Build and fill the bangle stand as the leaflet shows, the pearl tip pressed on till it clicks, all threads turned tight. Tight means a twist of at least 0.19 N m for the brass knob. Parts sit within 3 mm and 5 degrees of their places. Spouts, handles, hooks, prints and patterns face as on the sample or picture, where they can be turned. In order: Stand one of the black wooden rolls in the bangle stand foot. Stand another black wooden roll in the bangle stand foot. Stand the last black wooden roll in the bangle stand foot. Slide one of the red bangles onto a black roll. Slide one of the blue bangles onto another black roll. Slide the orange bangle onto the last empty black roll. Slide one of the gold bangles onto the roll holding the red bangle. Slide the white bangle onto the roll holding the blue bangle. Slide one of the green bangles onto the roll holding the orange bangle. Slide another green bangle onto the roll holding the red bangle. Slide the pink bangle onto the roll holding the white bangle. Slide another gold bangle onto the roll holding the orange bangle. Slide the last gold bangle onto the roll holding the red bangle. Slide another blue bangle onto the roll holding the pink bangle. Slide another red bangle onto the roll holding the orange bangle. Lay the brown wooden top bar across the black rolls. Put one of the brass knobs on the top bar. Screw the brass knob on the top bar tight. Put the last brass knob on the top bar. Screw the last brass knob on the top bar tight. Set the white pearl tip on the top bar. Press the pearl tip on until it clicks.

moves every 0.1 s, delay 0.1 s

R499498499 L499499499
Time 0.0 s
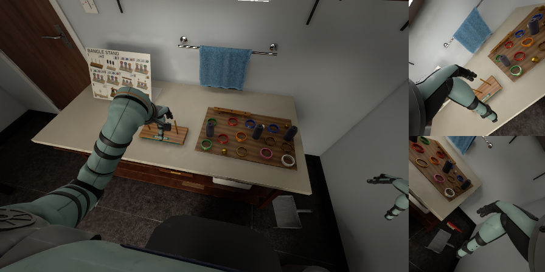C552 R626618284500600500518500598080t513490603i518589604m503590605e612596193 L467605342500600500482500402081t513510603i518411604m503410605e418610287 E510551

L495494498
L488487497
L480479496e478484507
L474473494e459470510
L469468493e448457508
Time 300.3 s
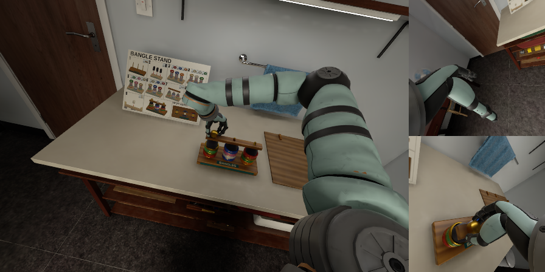C541 R525596366501600500583499556031t512517604i518561605m503561605e570528331 L387553216500600500558500419081t513510603i518411604m503410605e403549134 E463531

R501498499500458501500
R501498499500474500500
hold
hold
R500499499
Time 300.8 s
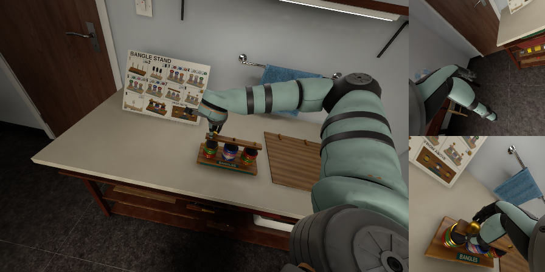C541 R525596366501600500546500589031t512517604i518561605m503561605e582528326 L387553216500600500558500419081t513510603i518411604m503410605e402549135 E463531

Rt501502501i500497500m501497500
Rt501508501i500495500m501495500
Rt500505500i500495500m500495500
Rt500505500i500495500m500495500
Rt500500499i500495500m500495500
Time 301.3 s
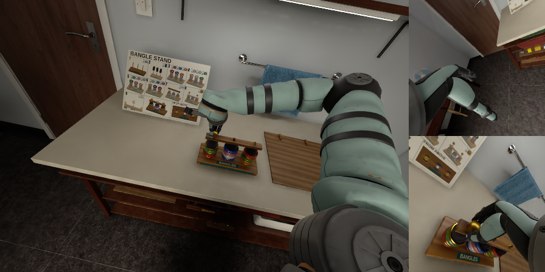C541 R525596366500600500546500589023t513521605i518557606m504556605e582528326 L387553216500600500558500419081t513510603i518411604m503410605e402549135 E463531

R501499500t501507498i500496499m500499499
Rt502517495i499491497m500496498
Rt503527490i499485494m500494496
R501498499500501500500t503528490i499484494m500493497
R501498500500510500500m500493497
R501498500500520501500
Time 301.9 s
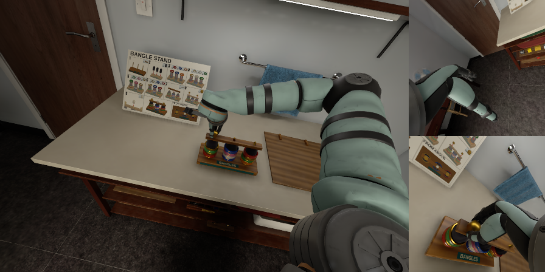C541 R525596366501600500547500588019t512523604i517555605m503554604e582528326 L387553216500600500558500419081t513510603i518411604m503410605e403549134 E463531

R501498500500525500500
R502498500500526500500
R502498499500526500500t509527489m501492497
R503498498500525500500
R503498498500525500500
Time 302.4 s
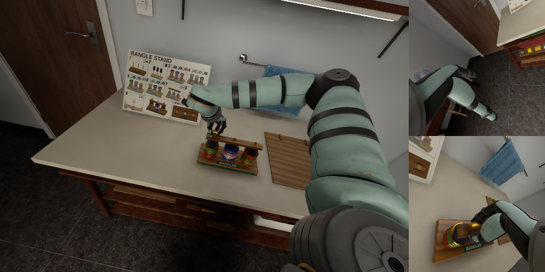C541 R525596366500600500580500560018t508524604i518553605m503556605e574528329 L387553216500600500558500419081t513510603i518411604m503410605e403549134 E463531

R503498497500523500500t510526490i499487495m500489496
R503498497500507500500
R502498497500492500500t513526490
R503498497500492500500
hold
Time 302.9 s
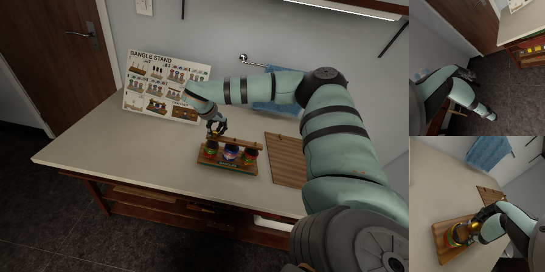C541 R525596366500600500591500542017t507524604i519553605m504556605e570528330 L388553215500600500558500419081t513510603i518411604m503410605e403550134 E463531

Rt512526490
R502498498
R502498498500500500500t510520493i498490496m500493497
R501499498t503507498i499496499m500497499
R500500499500500500500t499500500i500501500m500501500
Rt500499500i500501500m500501500
R501498498t500498500i500502500m500501500
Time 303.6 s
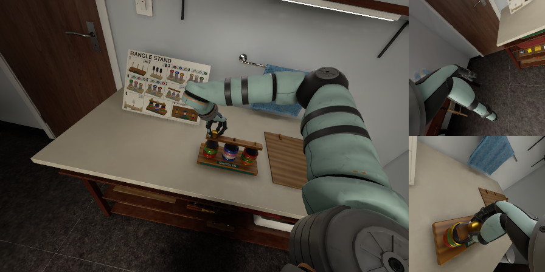C541 R525596366500600500589500545019t508523604i519554605m503557605e570529331 L387553216500600500558500419081t513510603i518411604m503410605e403550134 E463531

R501490499t501498500i500502500m500502500
R503480501500499500500t501493500i500505500m500505500
R510473507500496500500t503491500i499510500m500509500
R518470514500493500500t503492500i498509500m500507500
R526473522500490500500t503496500i498505500m500503500
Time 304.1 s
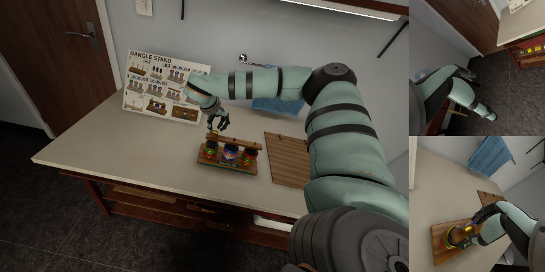C541 R526589368500600500588500547032t509517604i520560605m503562605e572525329 L387553216500600500558500419081t513510603i518411604m503410605e403549134 E463531

R533481527500488500500
R536497530500488500500
R536512531501487500500
R534523529501487500500
R532529526501487500500
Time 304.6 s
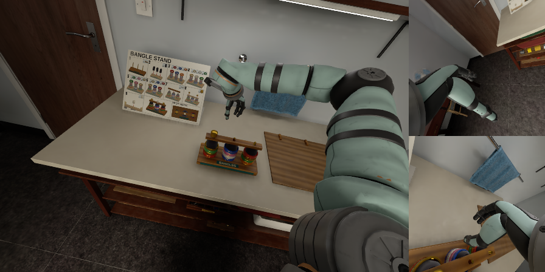C541 R543584383500600500576500565040t512513604i518565605m503566605e585525324 L387553216500600500558500419081t513510603i518411604m503410605e402549134 E463531

R530532525501486500500
R529533524501487500500
R528533523500488500500
R526532521500489500500
R520528517501491501500
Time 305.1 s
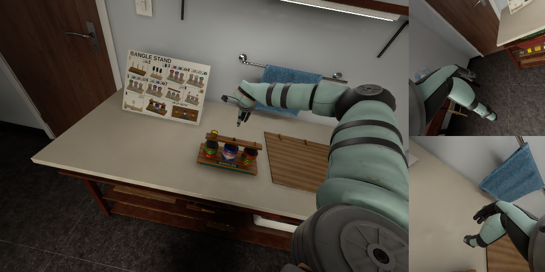C541 R560602397501600499558501582040t512513604i518565605m503566605e590532322 L387553216500600500558500419081t513510603i518411604m503410605e402549134 E463531

R515524512501493501500
R511518508501496500500
R506513504
R502507501
hold
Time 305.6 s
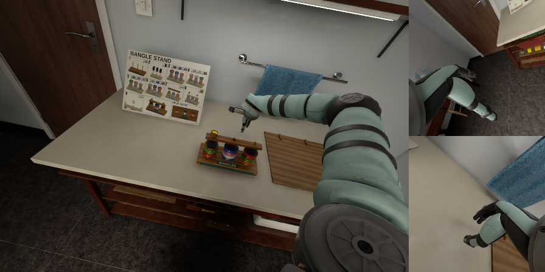C541 R568614404500600500548500588040t512513604i518565605m503566605e589537324 L387553216500600500558500419081t513510603i518411604m503410605e402549134 E463531

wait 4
R500498499
hold
R500498499
hold
hold
R500498499 B500497497
B501489487
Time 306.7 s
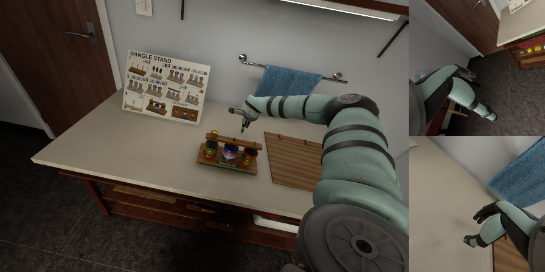C541 R568615404500600500548500587040t512513604i518565605m503566605e589538324 L387553216500600500558500419081t513510603i518411604m503410605e402549134 E463531

B502478472
B503466459
B503456448
B503449439
B503444432
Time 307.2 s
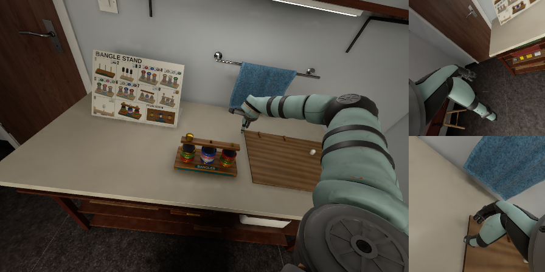C541 R568614404501600500549500587040t512513604i518565605m503566605e590538325 L388554216500600500558500419081t513510603i518411604m503410605e404549135 E463531

B503442429
B503442429
B503445432
B502450438
B502457447
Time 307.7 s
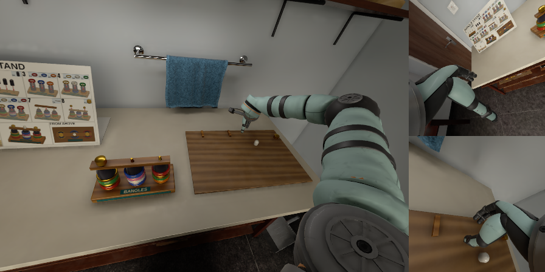C541 R568615403500600500548500587040t512513604i518565605m503566605e589537323 L387553215500600500558500419081t513510603i518411604m503410605e402549134 E463531

B503466459
B502477472
B501489487
hold
hold
